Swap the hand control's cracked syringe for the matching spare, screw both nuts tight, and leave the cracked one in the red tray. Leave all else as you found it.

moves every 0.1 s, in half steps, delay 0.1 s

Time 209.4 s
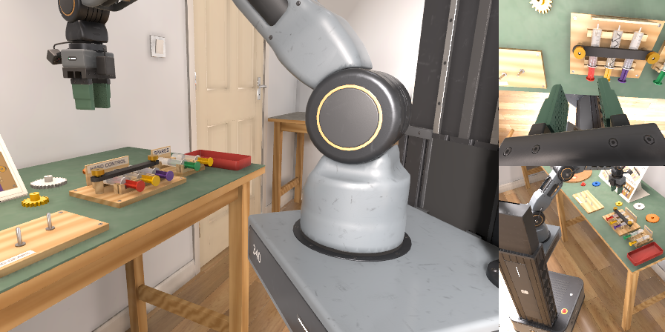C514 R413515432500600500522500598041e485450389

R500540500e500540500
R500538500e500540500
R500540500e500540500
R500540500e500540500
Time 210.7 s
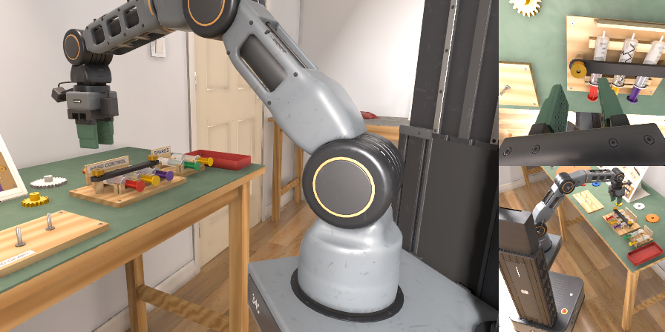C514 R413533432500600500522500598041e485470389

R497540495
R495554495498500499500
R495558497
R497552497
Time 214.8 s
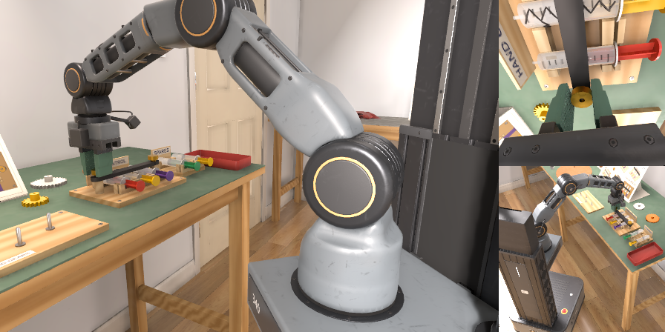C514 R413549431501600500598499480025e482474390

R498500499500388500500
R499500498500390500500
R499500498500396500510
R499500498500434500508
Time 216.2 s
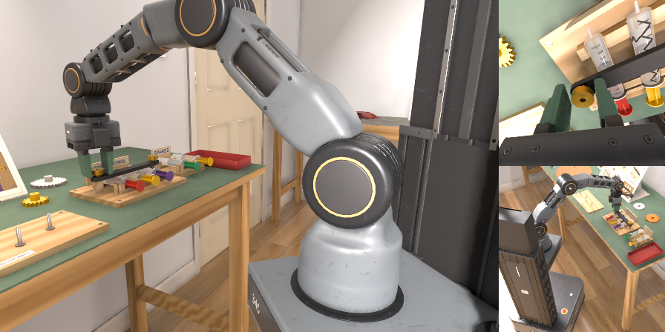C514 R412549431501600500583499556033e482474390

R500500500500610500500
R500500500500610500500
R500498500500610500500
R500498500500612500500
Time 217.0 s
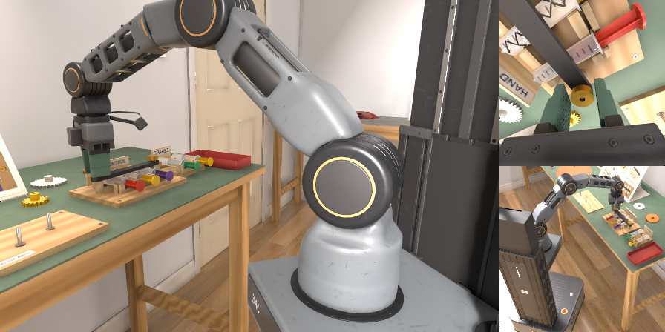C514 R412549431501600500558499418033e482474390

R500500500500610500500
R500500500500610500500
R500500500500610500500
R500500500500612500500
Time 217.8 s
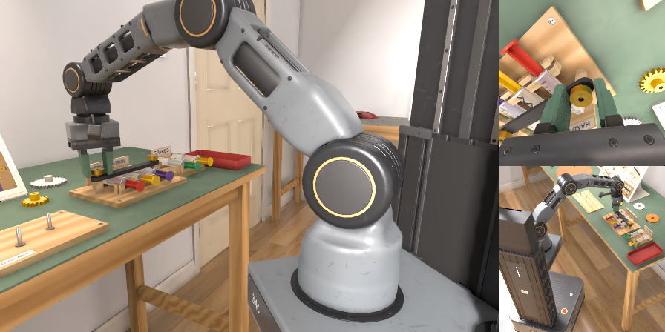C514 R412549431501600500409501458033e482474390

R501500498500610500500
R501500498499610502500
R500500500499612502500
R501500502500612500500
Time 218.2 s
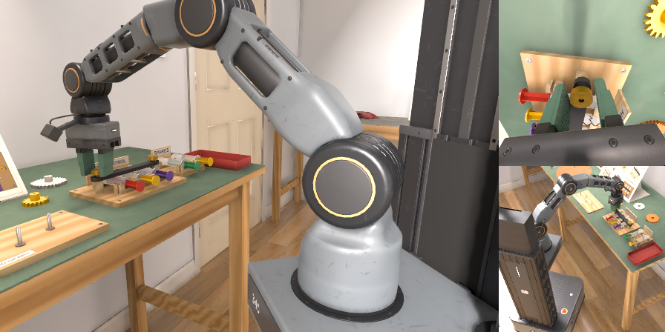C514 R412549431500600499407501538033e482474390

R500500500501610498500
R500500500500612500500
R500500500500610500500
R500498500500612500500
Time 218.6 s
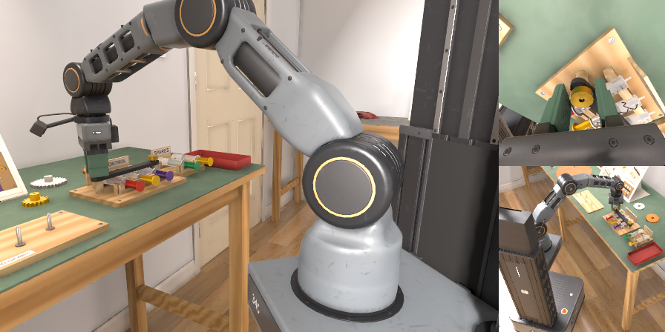C514 R412549431501600499464501593033e482474390

R500500500500604500500
R500500500500564500500
hold
hold
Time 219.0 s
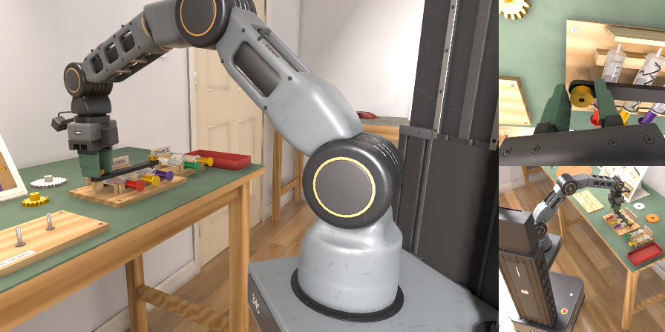C514 R412549431501600499522500598033e482474390

R501500498500500500483
hold
hold
hold
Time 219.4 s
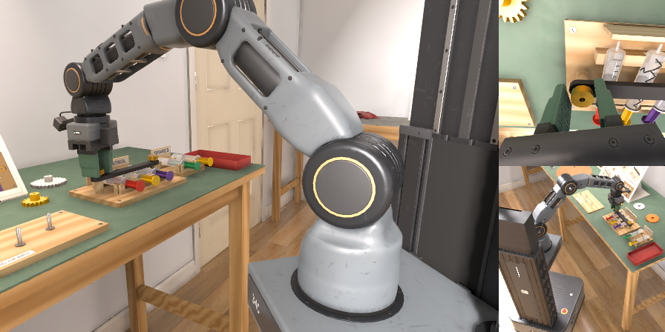C514 R413549431501600499523500597028e482474390

hold
hold
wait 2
R500500500500454500500
R500500500500408500500
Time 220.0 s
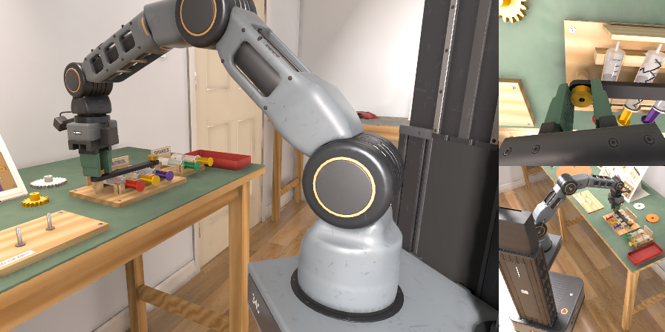C514 R413549431501600499520500598026e482474390

R500500500500390500500
R500500500500390500500
R500500500500390500500
R500500500500388500500
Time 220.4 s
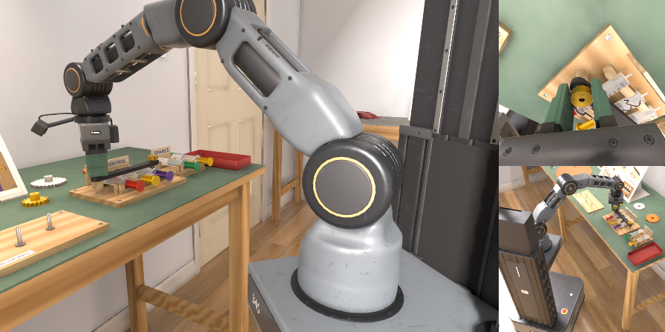C514 R413549431501600499435501576026e482474390

R500500500500390500500
R500500500500390500500
R500500500500390500500
R500500500500390500500
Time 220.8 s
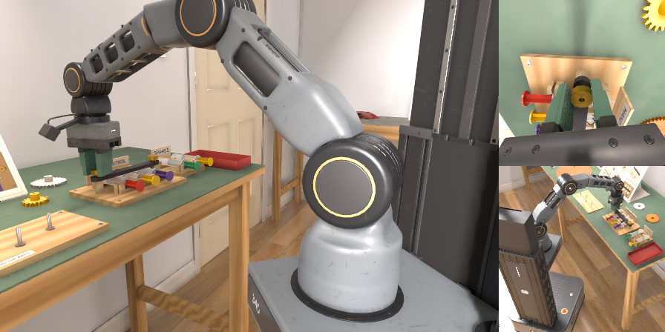C514 R413549431501600500400501504026e482474390

R500500500500390500500
R500500500500388500500
R500500500500388500500
R500500500500388500500
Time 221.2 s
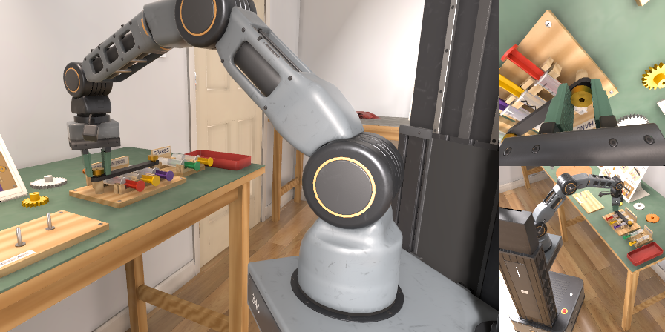C514 R413549431501600500422501437026e482474390

R500500500500388500500
R500500500500388500500
R500500500500390500500
R500500500500390500500
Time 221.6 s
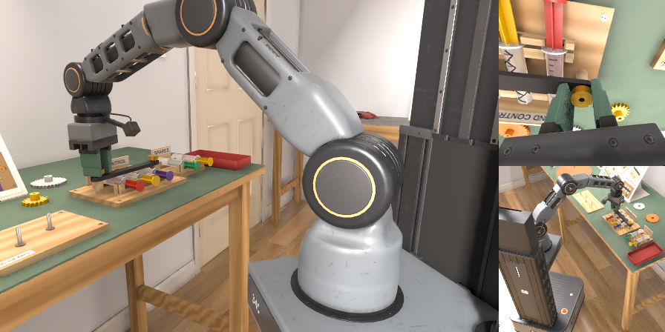C514 R413549431501600500494500400026e482474390

R500500500500390500500
R500500500500390500500
R500500500500388500500
R500500500500388500500
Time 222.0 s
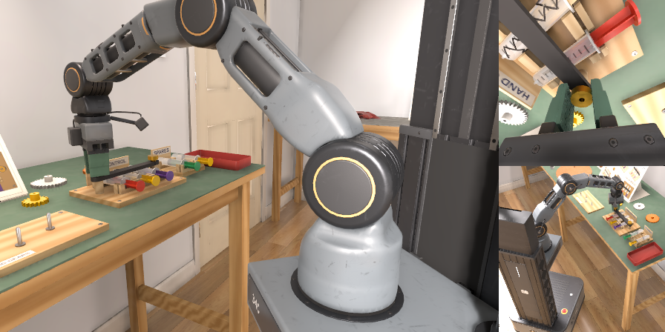C514 R413549431501600500568499427026e482474390

R500500500500388500500
R500500500500390500500
R500500500500388500500
R500500500500390500500
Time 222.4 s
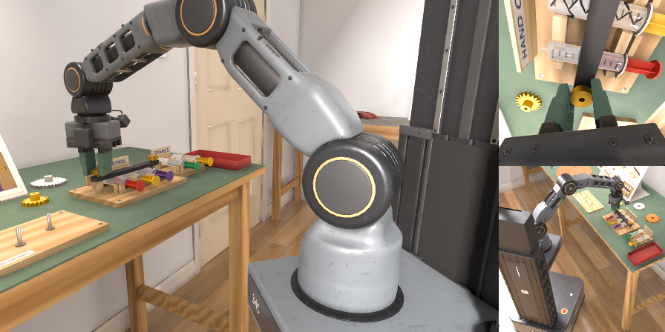C514 R413549431501600500600499500026e482474390

R500500500500388500500
R500500500500398500510
R500500500500436500508
R500500500500476500500
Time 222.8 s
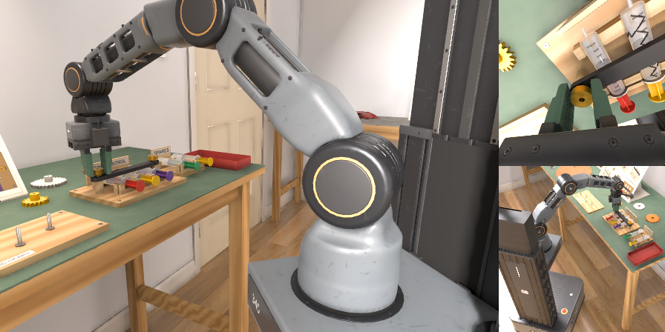C514 R413549431501600499572500569026e482474390

R500500500500496500500
hold
hold
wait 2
R500500500500544500500
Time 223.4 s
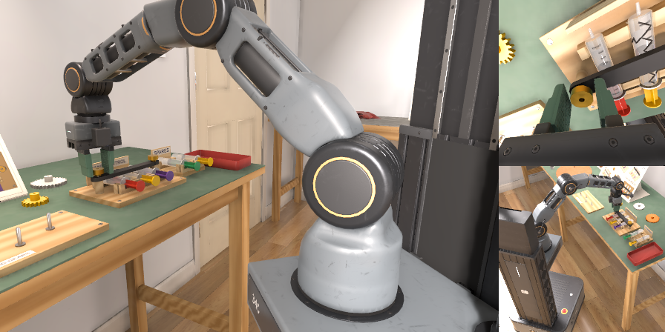C514 R413549431501600499569500573034e482474390

R500500500500590500500
R500500500500608500500
R500498500500608500500
R500498500500608500500
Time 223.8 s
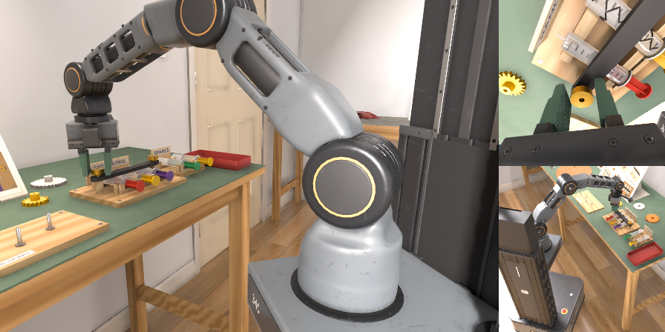C514 R413549431501600499600499509034e482474390

R500500500500608500500
R500500500500610500500
R500500500500608500500
R500500500500608500500
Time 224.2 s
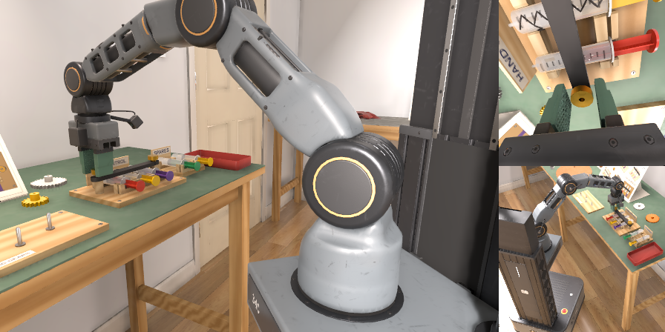C514 R413548431500600500576499435034e482473390

R500500500498610499500
R500500500498610499500
R500500500500610500500
R500500500501610498500
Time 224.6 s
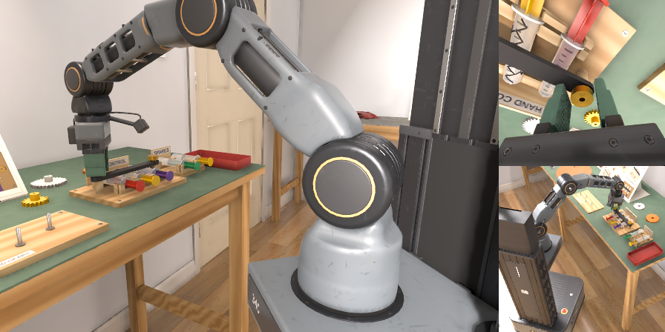C514 R413549431501600499515499401034e482474390

R500500500500608500500
R500500500500608500500
R500500500500610500500
R498500499500608500500
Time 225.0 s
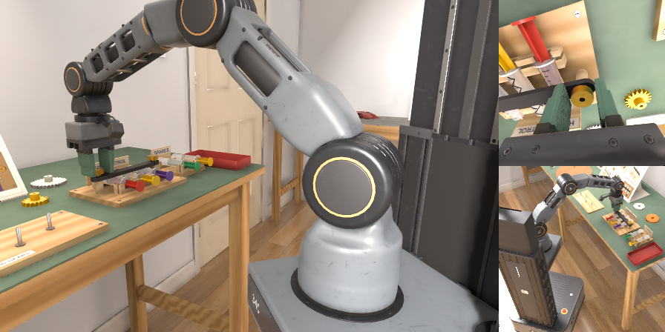C514 R413548431501600500439500421034e482473390

R498500499500608500500
R501500498500608500500
R500500500500608500500
R500500500500610500500
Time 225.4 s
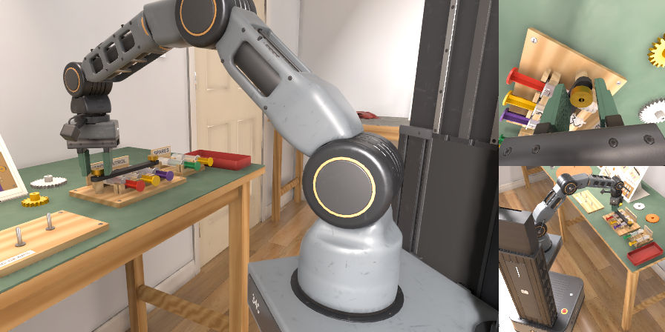C514 R412549431501600500401501489034e482474390

R500500500500610500500
R500500500500610500500
R500498500500608500500
R500500500500608500500
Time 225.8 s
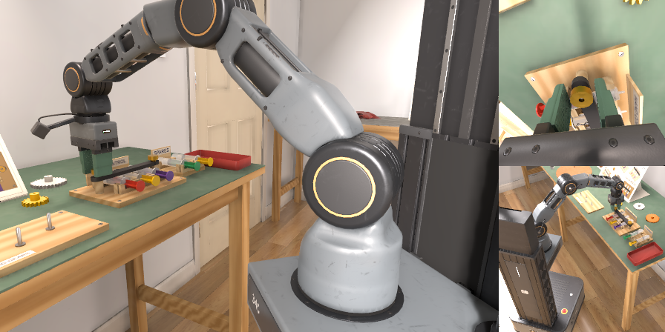C514 R412549431501600499430501571034e482474390

R500500500500602500500
R500500500500564500500
hold
hold
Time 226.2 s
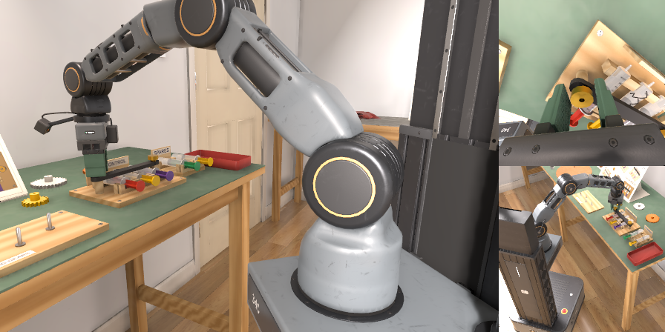C514 R412549431501600499472501596034e482474390

R500500500500500500483
hold
hold
hold
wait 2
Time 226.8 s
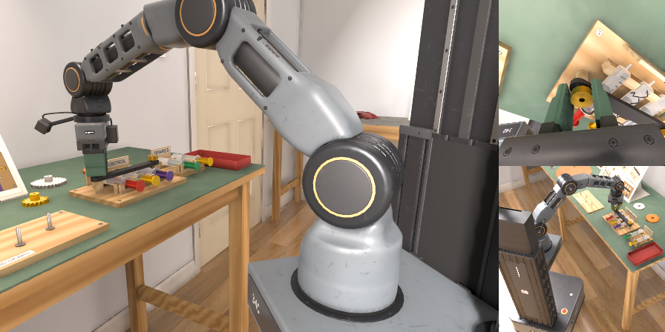C514 R412549431501600499472501596026e482474390

hold
hold
R500500500500454500500
R500500500500410500500
R500500500500392500500
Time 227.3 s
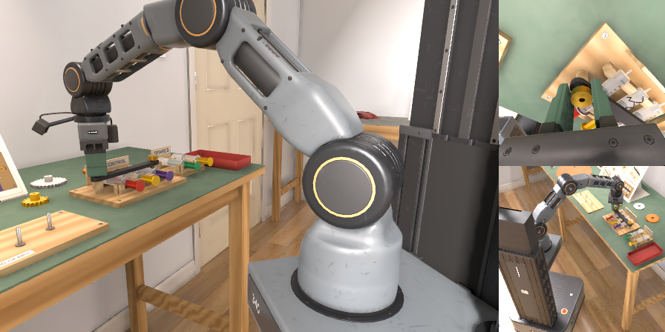C514 R412549431501600499451501587026e482474390

R500500500500392500500
R500500500499392502500
R500500500499392502500
R500500500500392500500
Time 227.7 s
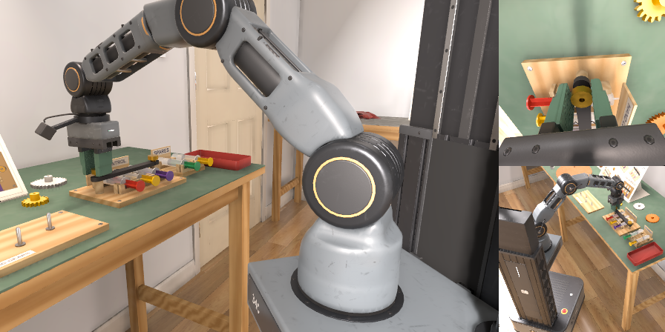C514 R412549431501600499403501526026e482474390

R500500500500390500500
R500500500500392500500
R500500500500390500500
R500500500500390500500
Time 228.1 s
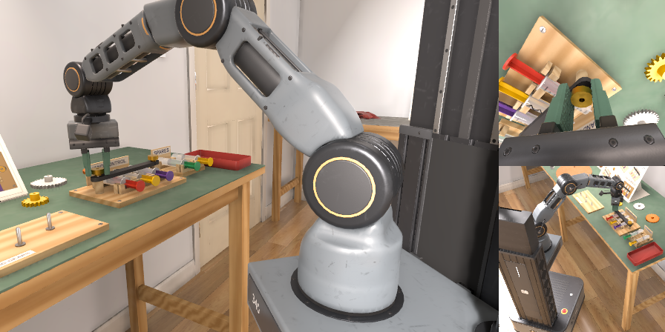C514 R413549431501600499415501448026e482474390

R500500500500392500500
R500500500500392500500
R498500499500390500500
R498500499500392500500
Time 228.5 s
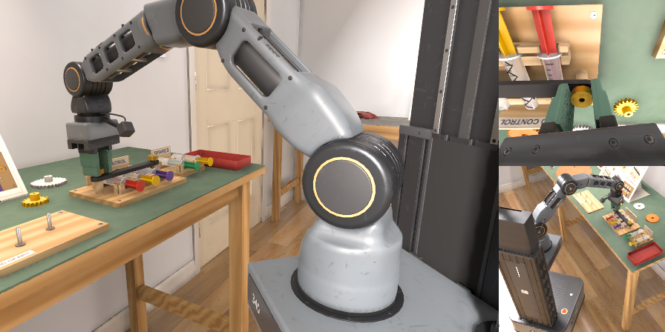C514 R413549431501600500479500402026e482474390

R498500499500392500500
R498500499500390500500
R498500499500390500500
R498500499500392500500
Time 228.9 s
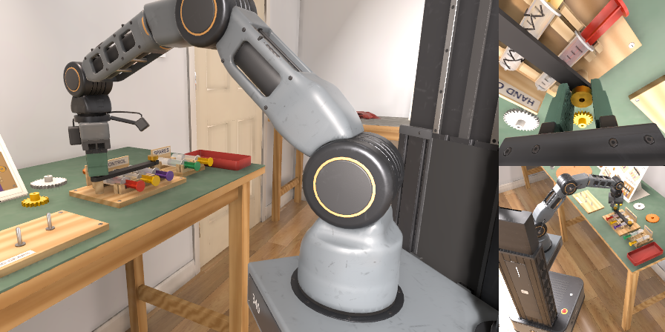C514 R413548431501600500555499417026e482474390

R498500499498390499500
R498500499498392499500
R500500500500390500500
R500500500500392500500
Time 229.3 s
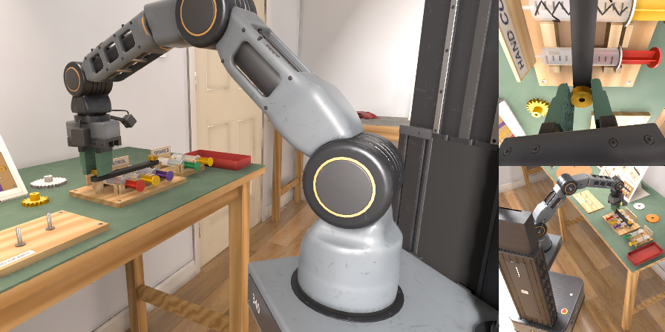C514 R413548431501600499598499482026e482474390

R501500498500390500500
R501500498500392500500
R501500498500400500510
R501500498500436500508
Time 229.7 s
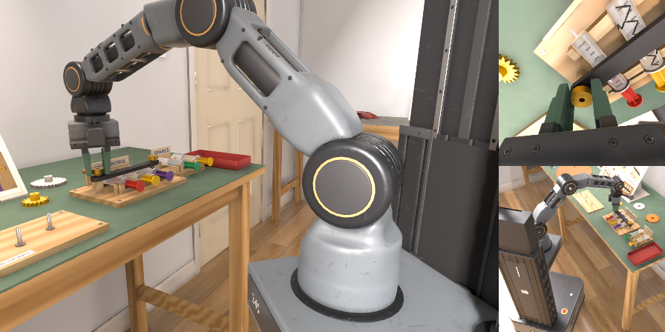C514 R412548431501600500581499558026e482474390

hold
R501500498500496500500
hold
hold
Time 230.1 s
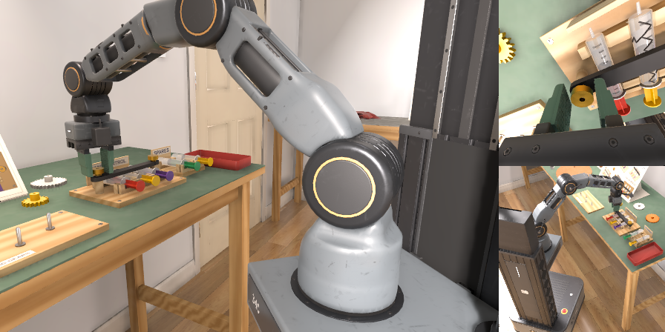C514 R412548431501600500569500573034e482473390

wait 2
R500500500500546500500
R500500500500590500500
R500500500500608500500
R500500500500608500500
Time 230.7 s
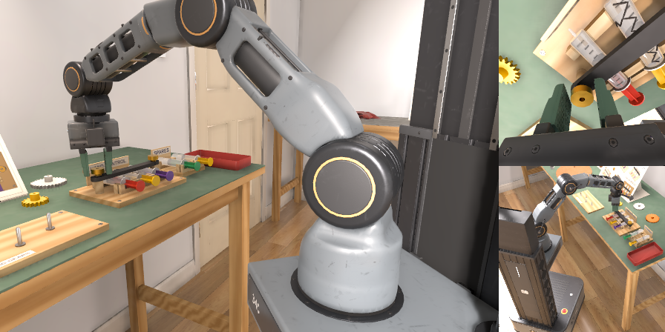C514 R413548431501600500596499529034e482473390

R500500500500608500500
R500500500500610500500
R500500500500608500500
R500500500500608500500
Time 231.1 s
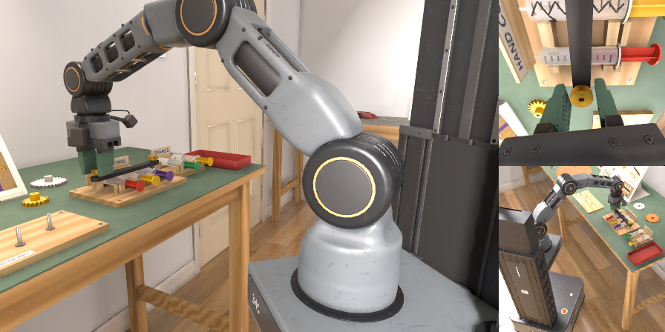C514 R413548431501600500592499460034e482473390

R500500500500610500500
R500500500500608500500
R500500500500608500500
R500500500500608500500
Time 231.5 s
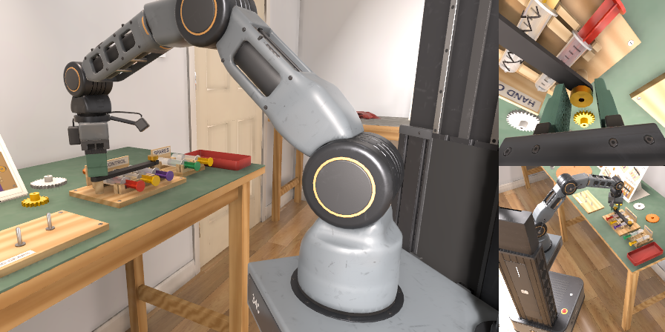C514 R413548431501600500525500403034e482473390

R500500500498608499500
R500500500498610499500
R500500500500608500500
R500498500500608500500
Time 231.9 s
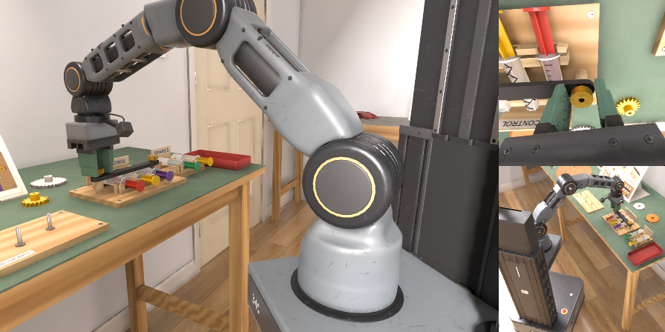C514 R413549431501600499456499410034e482474390

R500498500500610500500
R499500502500608500500
R500500500500608500500
R500500500500608500500
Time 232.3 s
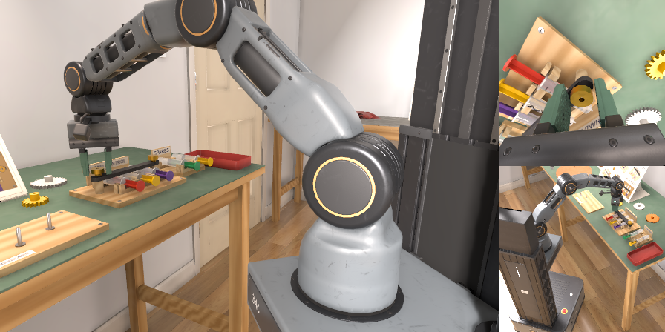C514 R412548431501600499405500469034e482473390

R500500500500610500500
R500500500500610500500
R500500500500608500500
R500500500500608500500
